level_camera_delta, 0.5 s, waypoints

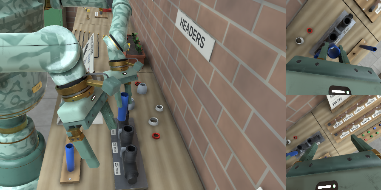R -41 367 372, 42 90 -9, -20 -1 -98, 110. L -7 482 692, 22 93 -28, -77 -1 -63, 31. Base. Camera 672, 7 54 84, 99 -12 0

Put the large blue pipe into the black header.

R500500500 L527519468500500500490 B500500500
